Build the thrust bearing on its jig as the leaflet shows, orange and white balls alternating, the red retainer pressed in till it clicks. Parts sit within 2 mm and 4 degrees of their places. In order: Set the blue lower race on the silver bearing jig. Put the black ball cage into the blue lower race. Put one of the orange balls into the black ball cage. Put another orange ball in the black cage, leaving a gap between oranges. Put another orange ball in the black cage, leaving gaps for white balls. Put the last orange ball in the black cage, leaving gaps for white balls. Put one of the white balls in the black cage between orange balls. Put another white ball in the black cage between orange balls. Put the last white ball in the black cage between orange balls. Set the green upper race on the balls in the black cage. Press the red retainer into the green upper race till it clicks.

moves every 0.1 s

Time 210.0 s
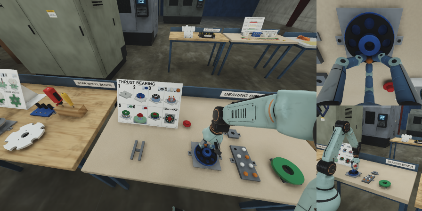C545 R563647316500600500420500560017t500483646i515508646m486508646e555523255

hold
Rt500498500
Rt500498500m498501500
Ri501501500
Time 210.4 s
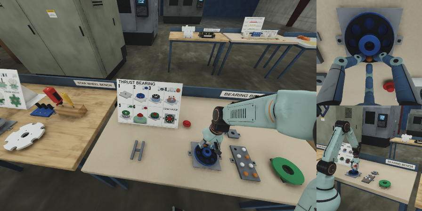C545 R563647316500600500420500560023t500481646i517510646m484509646e555523255

R500496500
R500490500t500499500
R505483496500501500500m499501501
R514479489500502500500
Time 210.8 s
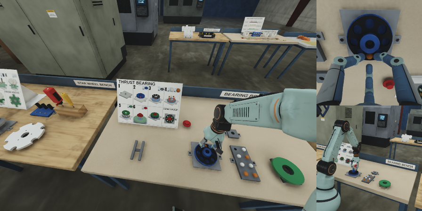C545 R564643315500600500420500560025t500480646i518510646m483510646e555522252

R524483481500504500500
R533493473499507500500
R537502469499510500500t500500501
R538505468500512500500
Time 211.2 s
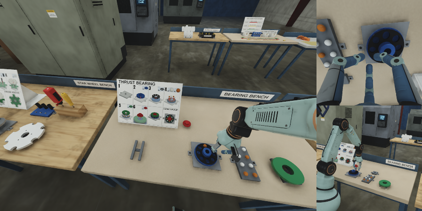C545 R577640304499600500427499568026t500479646i518510646m482511647e557518244

R538505469500512499500
R538505469499512499500
R538506469499512499500
R538507469500510499500
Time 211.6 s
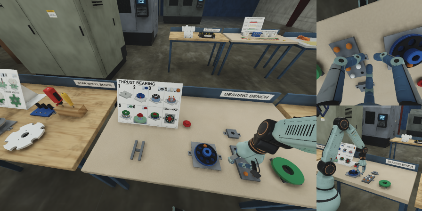C545 R593642291500600500440500580026t500479647i518510646m482511647e561517240

R532512473500507500500
R522520481499504500500
R512523490499502499500
R505519496
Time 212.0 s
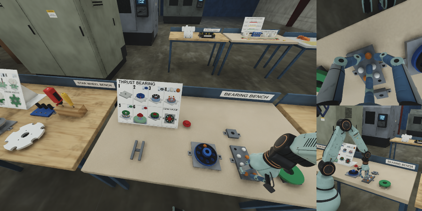C545 R603649282499600500446500584026t500479647i518510646m482511647e567519242

R501512499
hold
hold
Rt500506500i496498501m504497500
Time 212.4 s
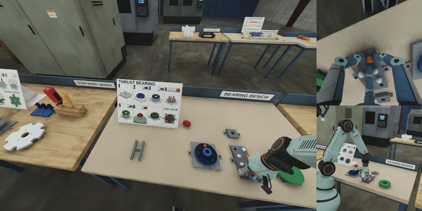C545 R604652282500600500447500585026t500479647i518510646m482511647e568521244

hold
Rt500506500i496498500m505497500
Rt500502499
Rt500504498i495497497m504498498
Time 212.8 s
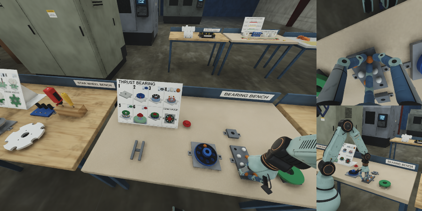C545 R604652282500600500447500585017t500485647i515509647m486508647e568520244

Rt500507496i491494495m507496495
R500499500t500509496i489493494m510494494
R499491500m509495495
R497482502
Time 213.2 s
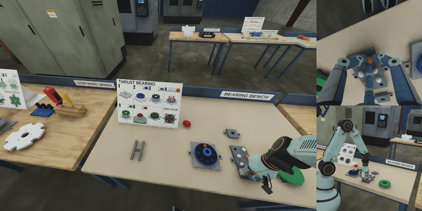C545 R604651282500600500447500585014t500486646i514508646m487507646e567520243

R486475507500501500500
R473473513500502500500
R462481518500504500500
R456491522500505500500
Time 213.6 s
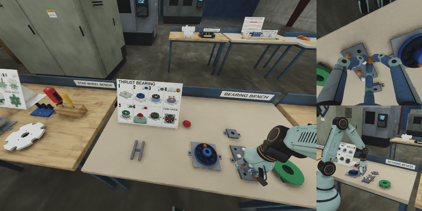C545 R593641287501600500449500586014t500486646i514508646m487507646e560516237

R453496523500505501500
R452496523500505501500
R452496523500506501500
R452497524500506501500
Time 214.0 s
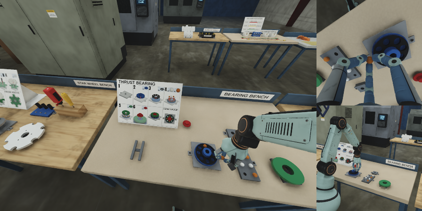C545 R573639297501600500457501590014t500486646i514508646m487507646e555516238

R452499524500504501500
R455503522501503501500
R465513517
R477522510
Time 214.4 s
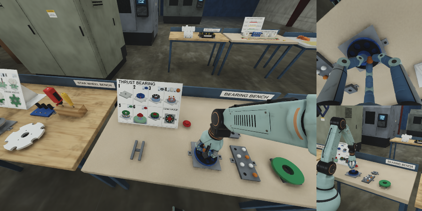C545 R554641306501600500461500592014t500486646i514508646m487507646e552518244

R490521505500500501500
R498515502
R500508500
hold
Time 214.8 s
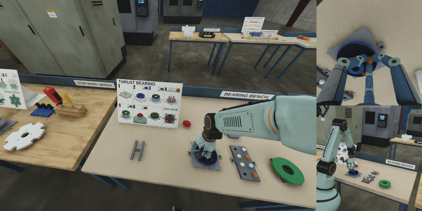C545 R552647307500600500461500592014t500486646i514508646m487507646e551520249

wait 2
Rt500504498i495496497m504498498
Rt500499500i499500500m501500500
Rt500498500i502501500m498501500
Rt500496500i504502500m496502500
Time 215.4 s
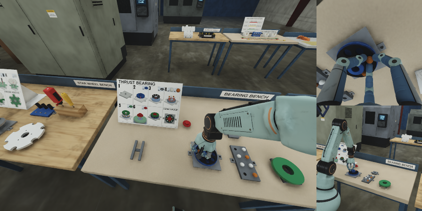C545 R552648307500600500461500592017t500484647i515509647m486508646e551520249

hold
Rt500496500
hold
hold
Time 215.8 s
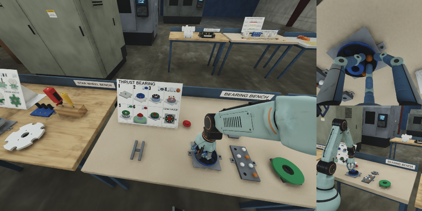C545 R552648307500600500461500592024t500480646i518511646m483510646e551520249

R500496500t500499500m499501501
R501489500
R507483500
R519478499
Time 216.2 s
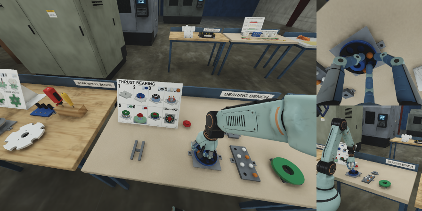C545 R553643307500600500461500592026t500479646i518511646m482510647e552519246

R532483497500502500500
R543493496500504500500
R548502496500506500500
R550504496500507500500
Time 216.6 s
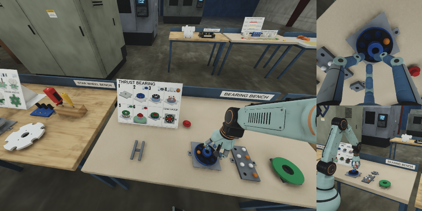C545 R570639305499600500466499594026t500479646i518511646m482510647e556518243

R550504496500507499500
R549504496499508499500
R549505496499508499500
R549505496500507499500
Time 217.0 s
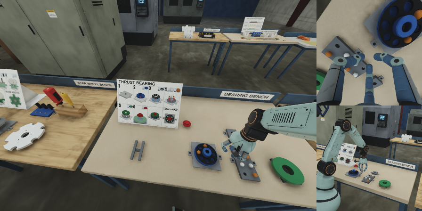C545 R592641304499600500477500597026t500479646i518511646m482510647e563520247

R550505496500506499500
R549506496500506499500
R543512497500505499500
R530520497
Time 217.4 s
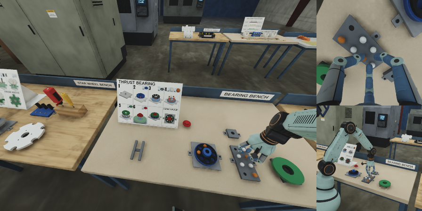C545 R612644302499600500486500599026t500479646i518511646m482510647e572525251

R517522498
R507519499
R501512500
hold
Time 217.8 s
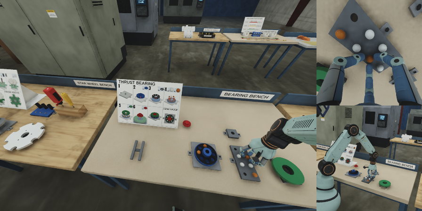C545 R617652302500600500486500599026t500479646i518511646m482510647e577529255

R499501500
Rm499500500
hold
Rt500505500i496498500m504498500
hold
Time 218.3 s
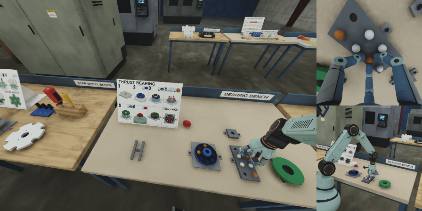C545 R617652302500600500486500599025t500480646i517510646m482510646e577529255

Ri496497500m504498500
Rt500504500i496497500m504498500
Rt500501499i499499499m502499499
Rt500505498i495496497m505497497
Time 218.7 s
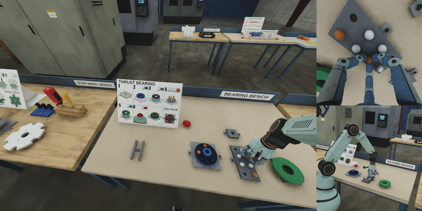C545 R617652302500600500486500599017t500484647i514509647m487508647e577529255

Rt500508496i491494495m508495495
Ri490494494m509495495
R500496500m508495496
R499487500i491494495
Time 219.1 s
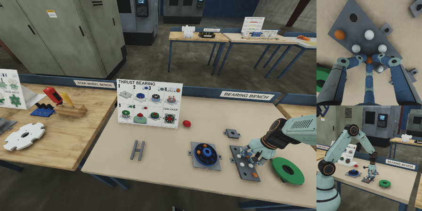C545 R617652302500600500486500599014t500485646i513508646m488507645e576529255

R492478499500501500500
R479472498500503500500m508496496
R464476497500505500500
R454485496500506500500
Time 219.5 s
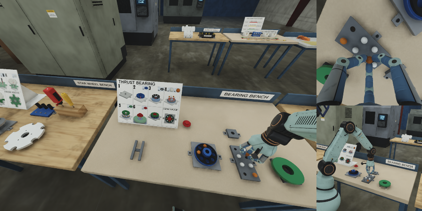C545 R608642301500600500490500600014t500485646i513508645m488507645e569523248

R449493495500508500500
R449496495500509501500
R449496495500509501500
R448496495500509501500
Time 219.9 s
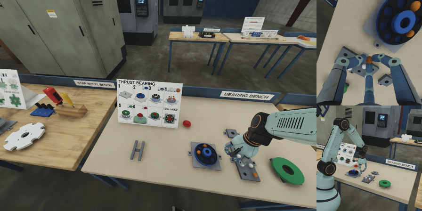C545 R586639298501600500503500600014t500485646i513508645m488507645e559517241

R448497495500508501500
R448500495500506501500
R456507495
R471518497500501501500
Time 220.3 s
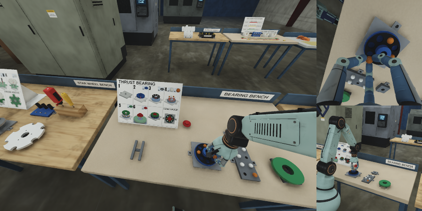C545 R565640296501600500512499599014t500485646i513508645m488507645e553515237

R485522499
R494518500t500508496i492493495m507496496
R498511500
hold
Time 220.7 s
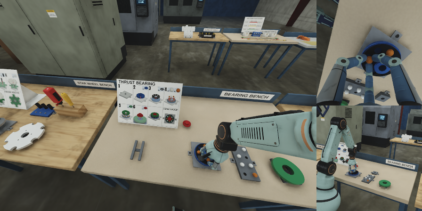C545 R560647296500600500512500599014t500485646i513508645m488507645e553517242

hold
hold
Rt500504498i496497498m504498498
Rt500500501i499500500m501500500
Rt500498500i502501500m498501500
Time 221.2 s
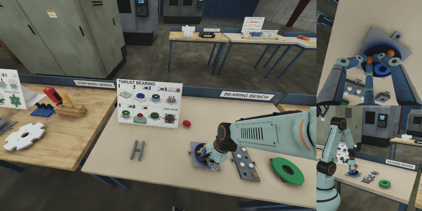C545 R560648296500600500512500599015t500484646i514508646m488507645e553517242

Rt500497500i503502500m497502500
hold
Rm498501500
Rt500498500m498501500
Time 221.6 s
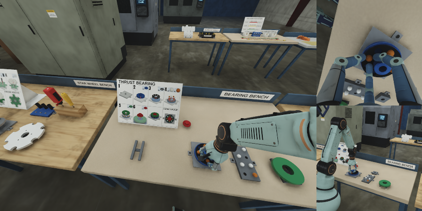C545 R560648296500600500512500599021t500481646i516510646m485509645e553517242

Rt500498500i501500500m498501501
R501496500m498501501
R501489500i501500501m498501501
R506483498500499500500
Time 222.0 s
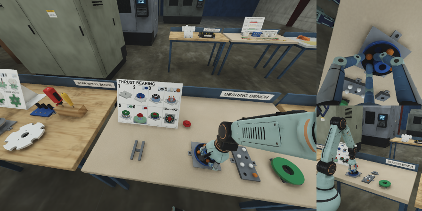C545 R561645296500600500512500599025t500480646i517510646m483510646e553516240

R517480495500497500500
R529483492500493500500
R539493489499488500500
R542501489499485500500
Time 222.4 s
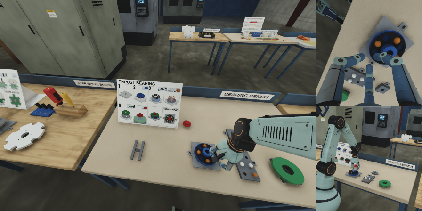C545 R572639293499600500501500600025t500480646i518510647m482510646e554514235

R541504489500483500500
R537504489500483499500
R536504489500483499500
R536504490500483499500
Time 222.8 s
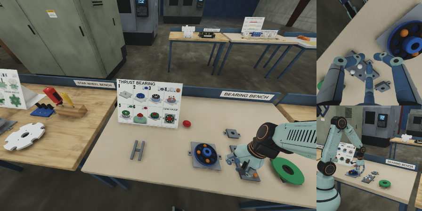C545 R589640288499600500476499597025t500480646i518510647m482510646e558515236

R537504490500483499500
R539505489500483499500
R542507488500484499500
R538512489499487499500
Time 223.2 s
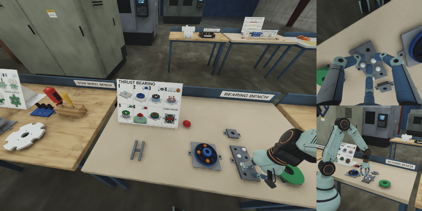C545 R606643283499600501453499588025t500480646i518510647m482510646e565518239

R528520492499492499500
R516523496
R506519498
R501512499
